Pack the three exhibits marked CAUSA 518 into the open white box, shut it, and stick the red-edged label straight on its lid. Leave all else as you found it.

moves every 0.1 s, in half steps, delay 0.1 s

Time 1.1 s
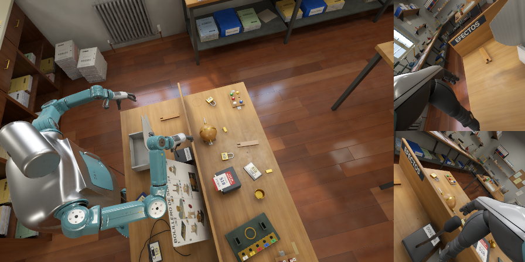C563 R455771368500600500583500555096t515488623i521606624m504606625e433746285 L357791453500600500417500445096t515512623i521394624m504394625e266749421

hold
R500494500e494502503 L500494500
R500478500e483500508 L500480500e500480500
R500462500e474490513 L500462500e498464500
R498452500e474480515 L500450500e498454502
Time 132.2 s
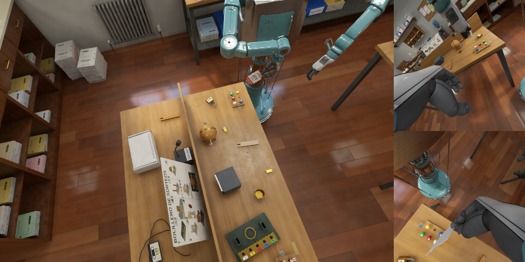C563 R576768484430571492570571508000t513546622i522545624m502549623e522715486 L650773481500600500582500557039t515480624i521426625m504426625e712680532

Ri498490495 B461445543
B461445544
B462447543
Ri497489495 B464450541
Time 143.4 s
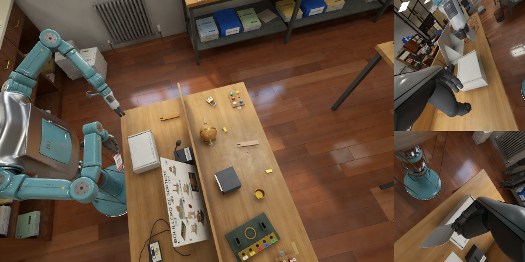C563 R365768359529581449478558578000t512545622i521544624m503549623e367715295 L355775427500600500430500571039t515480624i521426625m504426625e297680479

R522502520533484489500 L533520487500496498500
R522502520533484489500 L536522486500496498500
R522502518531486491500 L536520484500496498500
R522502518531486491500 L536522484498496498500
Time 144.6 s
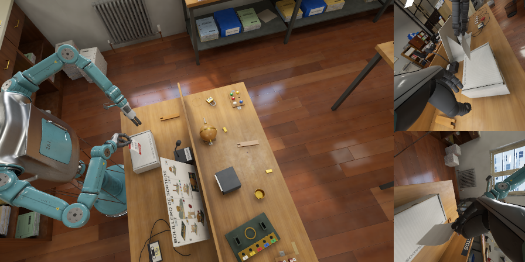C563 R380770375553581524455503589000t512545622i521544624m503549623e358724272 L377789417502600498425503566039t515480624i521426625m504426625e318690463

R513512507513494495500 L525514489e514520483
R513518509 L521512490
R513526509 L517510494500498500500
R512530505 L513508495
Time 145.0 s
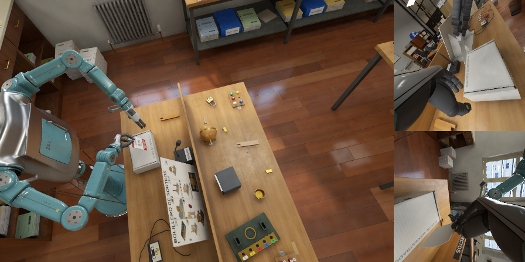C563 R384772377555576535451495587000t512545622i521544624m503549623e357726271 L383792414502600498424503564039t515480624i521426625m504426625e321694459

R508528503502500500500 L509506495
R504518502
R502504500500500500500
R500500500
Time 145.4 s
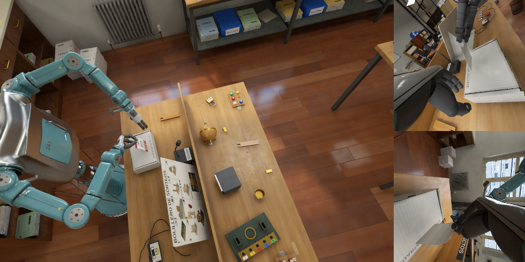C563 R385778378554576536450495587000t512545622i521544624m503549623e357728272 L385793413502600498423503564039t515480624i521426625m504426625e322696458

hold
R500500500
R502500500
R506500503
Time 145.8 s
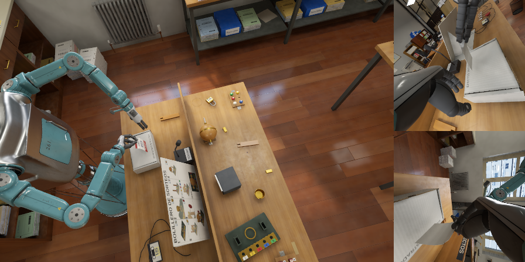C563 R385778378554576535451495587000t512545622i521544624m503549623e357728273 L385793413502600498423503564039t515480624i521426625m504426625e322696458

R510502505
R511504507
R515508510498500500500
R517510512
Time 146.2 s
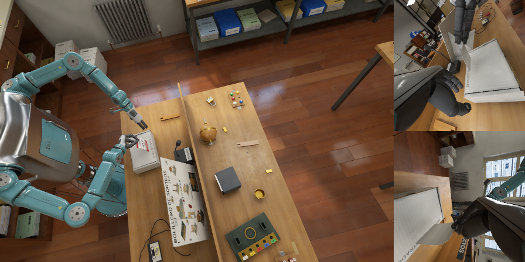C563 R387778379554576535451495587000t512545622i521544624m503549623e358728274 L385793413502600498423503564039t515480624i521426625m504426625e322696458

R515510510498498500500
R511510507
R504510502
R496512500
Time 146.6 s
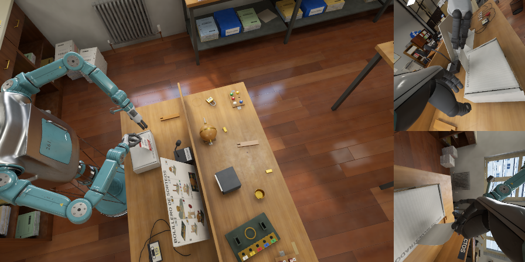C563 R390780381554576535450496586000t512545622i521544624m503549623e359727277 L385793413502600498423503564039t515480624i521426625m504426625e322696458

R490512497
R488512495
R486510495
R483508494
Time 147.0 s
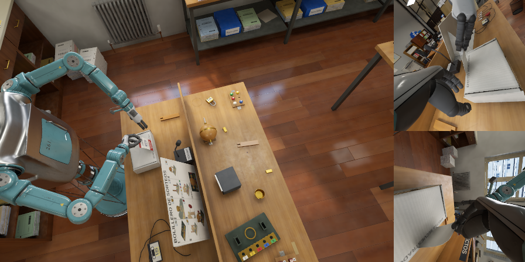C563 R389783380554576535450496586000t512545622i521544624m503549623e358729277 L385793413502600498423503564039t515480624i521426625m504426625e322696458

R479510492
R475512491
R473514491
R475518489
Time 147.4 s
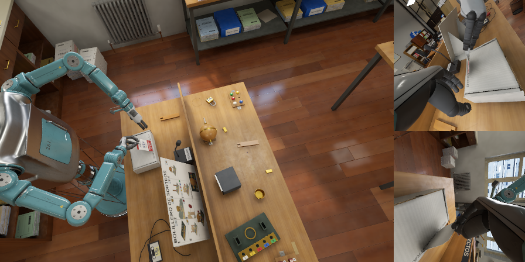C563 R384785379554576535450496586000t512545622i521544624m503549623e356731275 L385793413502600498423503564039t515480624i521426625m504426625e322696458

R473520489
R475522491
R477524492
R481526492 L502500498
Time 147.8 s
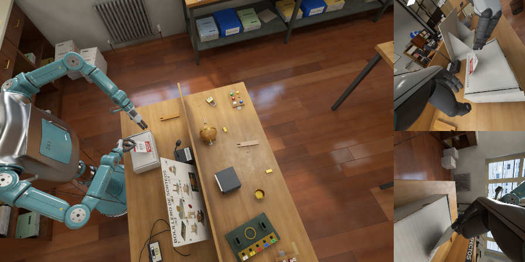C563 R379789377554576535450496586000t512545622i521544624m503549623e353735272 L385793413502600498423503564039t515480624i521426625m504426625e322696458

R483528494 L508502485500506500500
R486530495 L514504465500512500500
R488528495 L522508440498520498500
R490522497498500500500 L530512419498526498500
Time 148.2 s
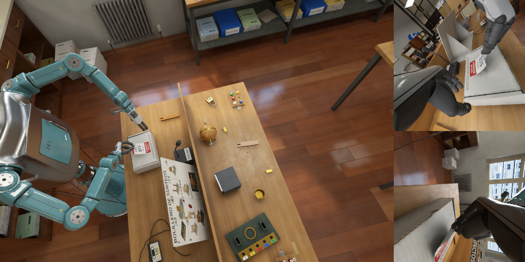C563 R375794375554576535450496586000t512545622i521544624m503549623e350738271 L386794411502600498425503566039t515480624i521426625m504426625e323699457

R494514497 L533514411500530500500
R498508498 L533512413500530500500
L525510430500522500500
L515512449500512498500
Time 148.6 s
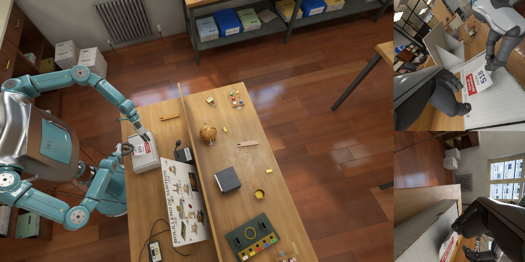C563 R374799375554577534450497586000t512545622i521544624m503549623e348740271 L392796394502600497439503579039t515480624i521426625m504426625e327712445

R500500500 L510512463
L507514471
L506508484500500500500
L503504494
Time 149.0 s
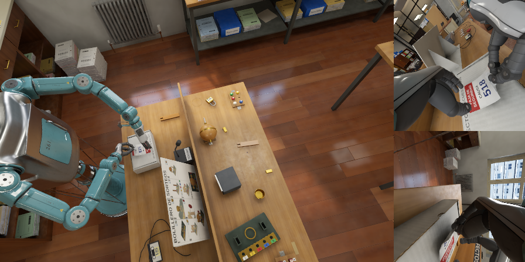C563 R374799375554577534450497586000t512545622i521544624m503549623e348740271 L395799383502600497446504584039t515480624i521426625m504426625e329717436

hold
hold
L496506498
R500502500 L495514493
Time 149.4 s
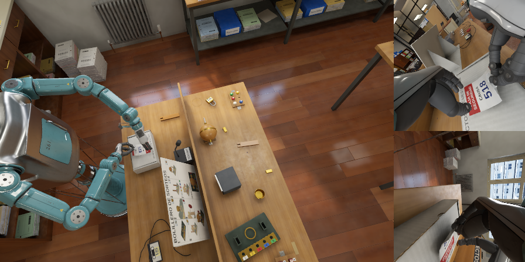C563 R374799375554577534450497586000t512545622i521544624m503549623e348740272 L396799382502600497446504584039t515480624i521426625m504426625e329718435

R502504500 L495518491
R502504500 L497518494
R502506500 L498516496
R502508498 L498514498
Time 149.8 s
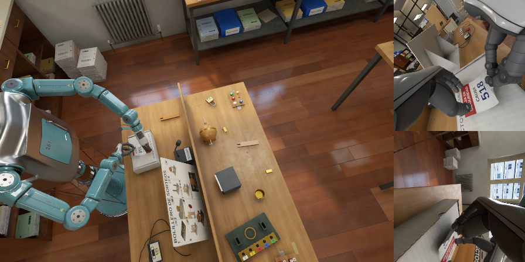C563 R374799375555577534450497586000t512545622i521544624m503549623e348740272 L395803381502600497446504584039t515480624i521426625m504426625e329720434

R502510498 L500510500
R502510498
R504508498
hold
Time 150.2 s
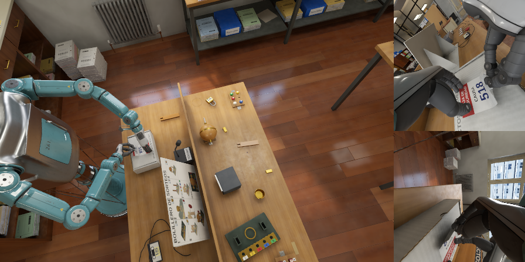C563 R374801375554577534450497586000t512545622i521544624m503549623e348740272 L395804380502600497446504584040t515480624i521426625m504426625e329721433

hold
hold
Rt505507498i499494498m501496498
Rt500499500i500501500m500499500
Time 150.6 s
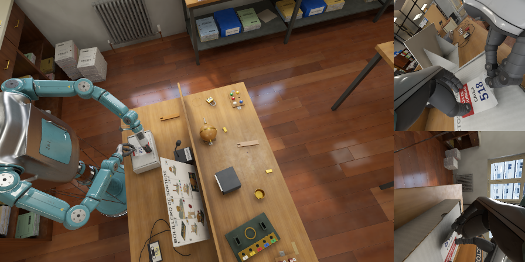C563 R374802375554577534450497586000t512545622i521544624m503550623e348740272 L395804380502600497446504584039t515480624i521426625m504426625e329721433

Rm500501500
Rt501498500i500501500m500501499
Rt501497501i500502501m500501499 Lt500501500
Rt502496501i500503501m500501499
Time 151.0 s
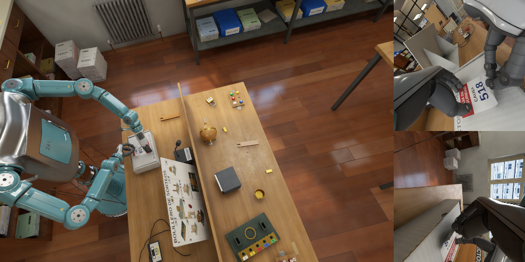C563 R374802375554577534450497586000t510545622i521546624m502553624e348740272 L395804380502600497446504584040t515480624i521426625m504426625e329721433

Rt503486502i500513502m500507500 Lt500501501
Rt506477502i501524501m502512500
Rt507469501i501532500m501518501
Rt508471499i500535498m502515501 L498506502
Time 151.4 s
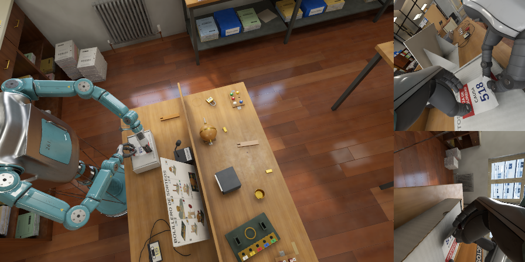C563 R375802374555577534450498587014t513529624i521555623m502562624e348740272 L395804380502600497446503584042t515483625i521426625m504426625e329721433

Rt502490500i499531497 Lt501497500
Rt499503501i499523498 L498506500t501495499
Rt498509501 Lt501493499
Rt498507500i500508501 Lt501492499
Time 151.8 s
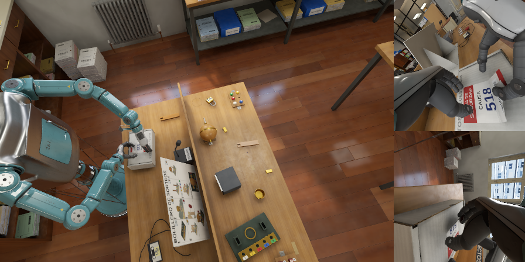C563 R375802374555577534450498587050t516514624i520585621m504575625e349740272 L395804381502600498446503584044t515485625i521426625m504426625e329721433

Ri500504502
R495498506i500500503 Lt500493499
R496498504i500498503 Lt500493499
R496498504i500496502
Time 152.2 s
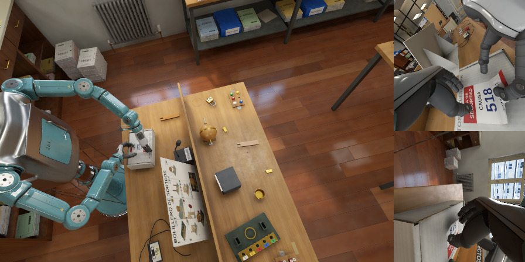C563 R374802374554577534450497586046t515519624i520585624m504575625e348740272 L395804381502600498446503584041t515481624i521426625m504426625e329721433

R496498500i501495501
R494500499i501494501
R492502497i501493501 Lt500496500
R492500495i500493500 Lt500497500
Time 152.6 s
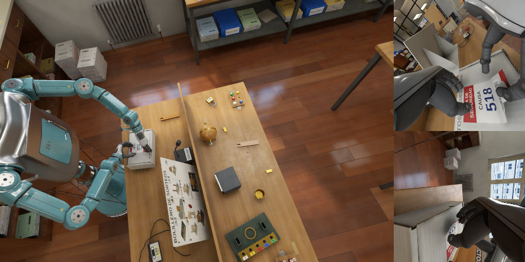C563 R373802375554577534450497586043t515519624i521581626m504575625e348741272 L395804381502600497446503584038t516479624i521426625m504426625e329721433

R492498495i500493500
R488500495i500494499 Lt498500500
R486500495i500495499
R484498494i500496499 Lt497502501
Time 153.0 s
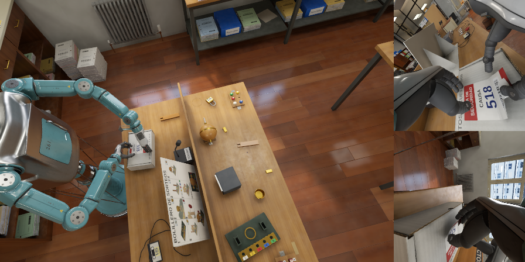C563 R372802374555577534450497587041t515519624i521575626m504575625e346742271 L394804380502600497446503584036t517477624i521426625m504426625e329721433

R484498494i500497500
R483498494i500498500 Lt496503501
R481498494i500499500 Lt496503500
R479498494 Lt495503500
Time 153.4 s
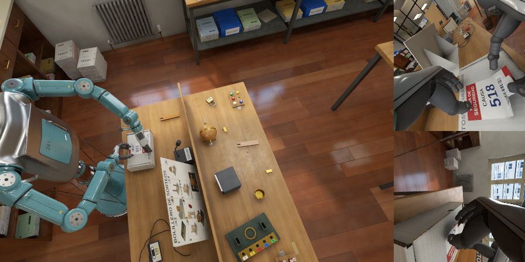C563 R369802373555577534450497587039t515520624i521572626m504575625e344743269 L395804380502600497446503584037t517478625i521426625m504426625e329721433

R480498496i500501500 Lt495503500
Rm501500500 Lt495503500
Ri500502499m501500500
Lt495502500
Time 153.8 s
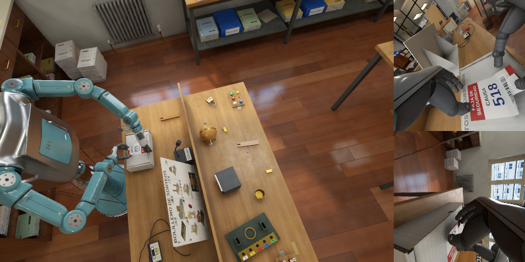C563 R366802372555577534450498587039t515520624i521572626m504574625e343744268 L394804380502600497446503584039t516480624i521426625m504426625e329721433

Ri500502500
Lt496502500
hold
Lt497502500
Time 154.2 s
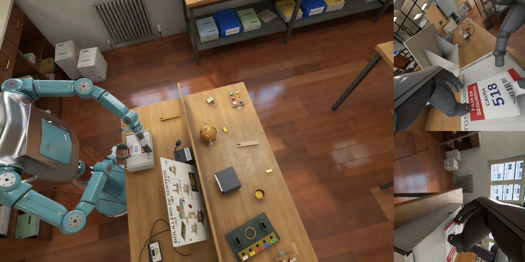C563 R366802372555577534450497586040t515520624i521574625m505574625e343744268 L394804380502600497446503584040t514481624i521426625m504426625e329721433

R502502502 Lt498502500
hold
hold
Lt499501500
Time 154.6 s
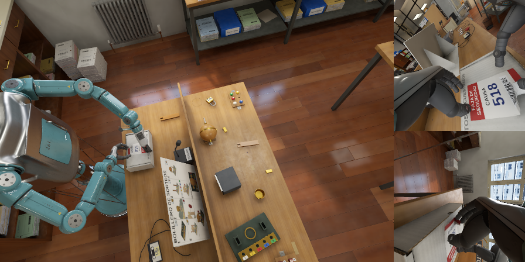C563 R366802372554577534450497586040t515520624i521574625m505574625e343744268 L395804380502600497446503584041t513481624i521426625m504426625e329721433

L500504502
L498494502t500501500
L492482503498502500500
L474480501498510500500t501499500
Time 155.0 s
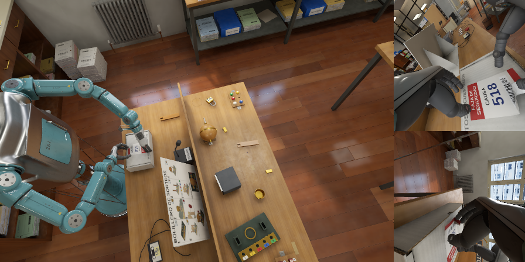C563 R366802372554577534450497586040t515520624i521574625m505574625e343744268 L394803380502600497446503584041t513482624i521426625m504426625e329720433

L454488499500518500500t502499500
L454498499500518500500
L464504500500514500500t501499500
L478510500500508500500
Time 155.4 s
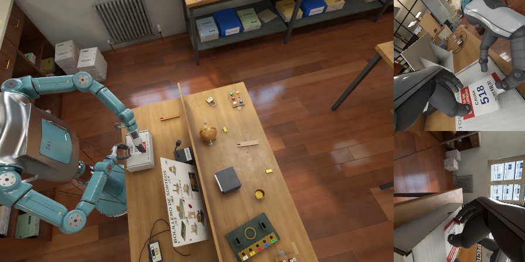C563 R366802372554577534450497586040t515520624i521574625m505574625e343744268 L386801380502600497456504590041t515482624i521426625m504426625e328717440

L490514501
L496516500
L498516500
hold
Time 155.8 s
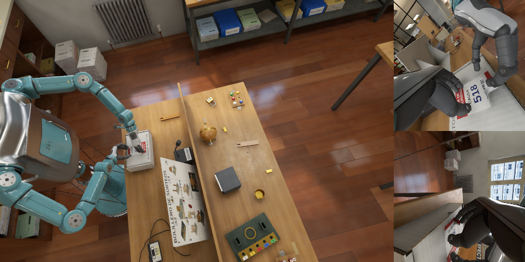C563 R366802372554577534450497586040t515520624i521574625m505574625e343744268 L384804381502600497458504591040t515481624i521426625m504426625e327718441

L500506500
R500500502
R500498504
R497498506
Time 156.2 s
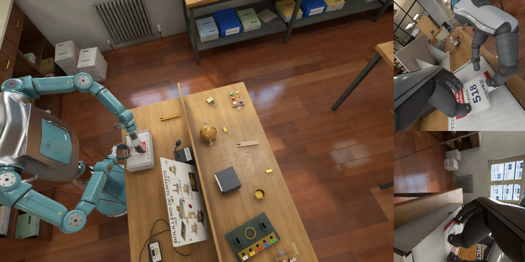C563 R366802372555577534450497586040t515520624i521574625m505574625e343744268 L384804380502600497458504591041t515481624i521426625m504426625e327719441

R495498508 Lt500499500
R495498510
R495496512
R493494513
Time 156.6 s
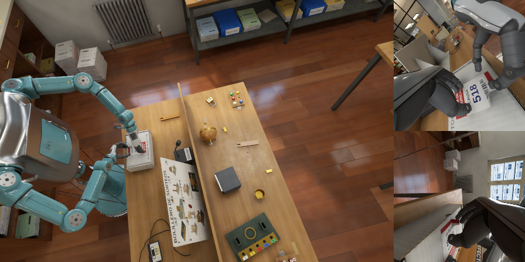C563 R365801374554577534450497586040t515520624i521574625m505574625e342745269 L384804380502600497458503591040t515481624i521426625m504426625e327719441

R490494515 Lt500498500
R490496515
R491496513
R487496511
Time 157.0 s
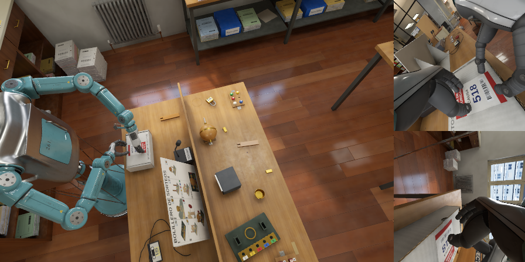C563 R363800377554577534450497586040t515520624i521574625m505574625e342747271 L384804381502600497458503591040t515481624i521426625m504426625e327719441

R485498509
R491498505
hold
hold
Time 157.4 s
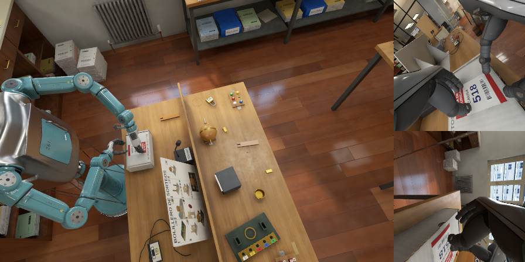C563 R360799379554577534450497586040t515520624i521574625m505574625e341748273 L384804381502600497458503591040t515481624i521426625m504426625e327719441

hold
R484506494502498500500
R467512489502496500500
R457532484502496500500
R464550482504496500500
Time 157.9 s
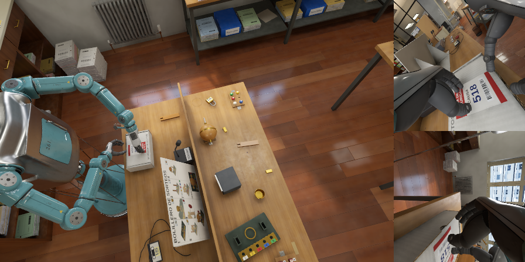C563 R357801378554576536449496586040t515520624i521574625m505574625e339749271 L384804381502600497458503591040t515481624i521426625m504426625e327719441

R483552488
R505542494 Lt500497500
R516528502 Lt500497501
R522514504 L498504500
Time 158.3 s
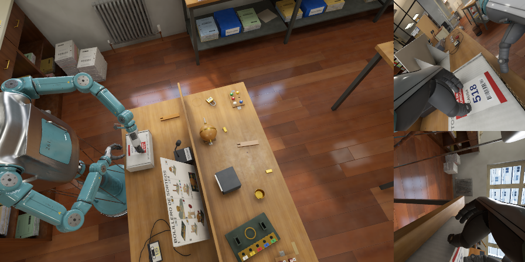C563 R353810375553576538447495585040t515520624i521574625m505574625e335752270 L384804380502600497458503591040t515481624i521426625m504426625e327719441

R516506504 L484506496
L471506493
Rt498497501 L459508492t503499500
Rt497496501 L453506491
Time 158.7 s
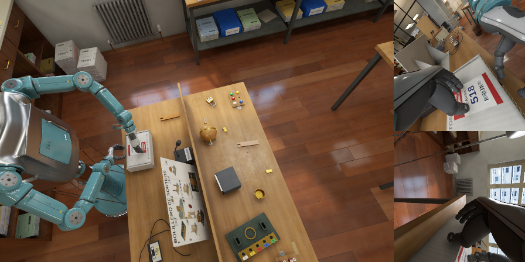C563 R355812376553576538447495585038t517522624i521574625m505574625e336751271 L381804380502600497458504591037t510478625i521426625m504426625e327717442

L451506491t505501500
Rt496495501 L453506491t506503500
L455508491
Rt496495501 L462506494t504504500
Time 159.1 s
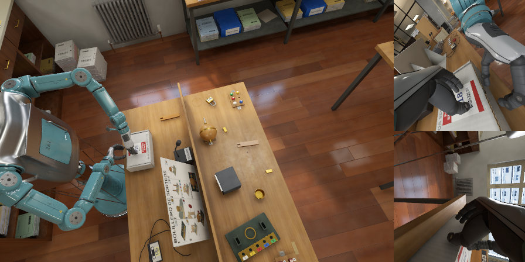C563 R355812376553576538447495585038t517521624i521574625m505574625e336751271 L372805378502600497458504591037t515478625i521426625m504426625e329710443

Rt496495500 L476504498
Rt495495500 Lt502503500
Rt496495500 Lt501503500
Rt496495500 Lt500503500
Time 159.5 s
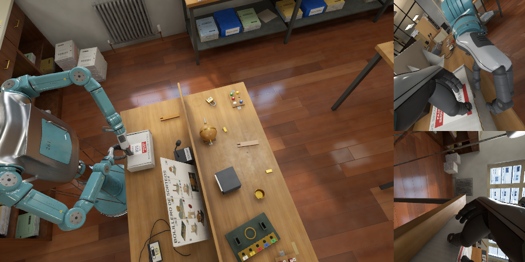C563 R355812376553576538447495585040t516520625i521574625m505574625e336751271 L367805377502600497458504591039t517480624i521426625m504426625e330705442

hold
Lt499502500
hold
R502496496 L500498500t499501500
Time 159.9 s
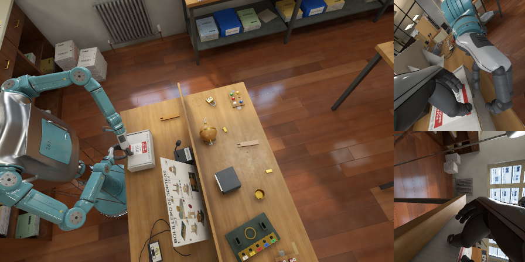C563 R355812376553576538447495585041t515518625i521574625m505574625e336751271 L367805377502600497458504591041t517481624i521426625m504426625e330705442

R495488487 L500484500t499501500
R486476476t498498500 L500466502t499500500
R474462463t500501500 L501446512t499499500
R471452449500502500500t502503500 L499438530500496500500
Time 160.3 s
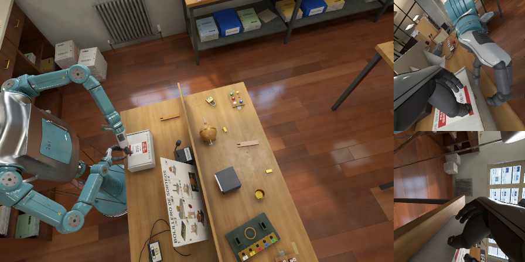C563 R353809372553576538447495585044t512516625i521574625m505574625e336750268 L366800378502600497458504591041t516482624i521426625m504426625e331702442

R483452434500510500500t503503500 L498450558500488500500
R498454425500516500500 L498466580500484500500
R510458421500520500500 L497474592500482500500
R516460419500522500500 L497474592500482500500
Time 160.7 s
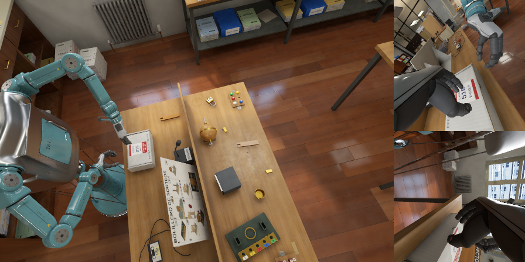C563 R351798357556576533454495589041t515518625i521574625m505574625e329745254 L366790391503600497450504586040t516481624i521426625m504426625e327690450

R518460419500524500500t500501500 L497476592500484502500
R518460419500524500500 L497476590500484502500
R518464425500522500500 L497478584500486500500
R517470435500518500500 L497482572500488500500e449502549
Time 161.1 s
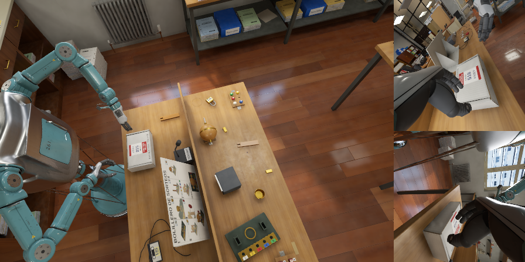C563 R355790340560576523470495595040t515519625i521574625m505574625e321734240 L365785411503600497440504580040t516481624i521426625m504426625e316687465

R513478453500514498500 L499486552500490500500e460504536
R507486471500510498500 L500490534500492500500e474502521
R503494486 Le489500509
L500500504
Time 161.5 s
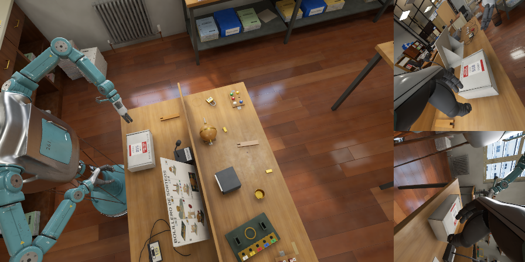C563 R357786330563576518479495598040t515519625i521574625m505574625e317725233 L365782421503600497434505575040t516481624i521426625m504426625e307687473

hold
hold
R500500500
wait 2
R498500498
hold
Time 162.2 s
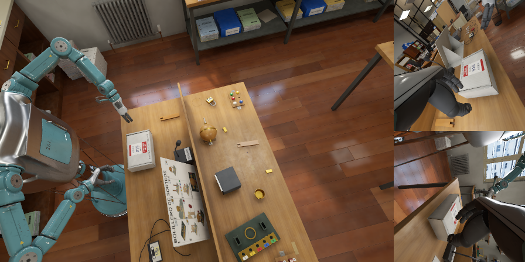C563 R357785330563576518479495598040t515519625i521574625m505574625e317725233 L365782421503600497434504575040t516481624i521426625m504426625e307687474

hold
hold
hold
hold
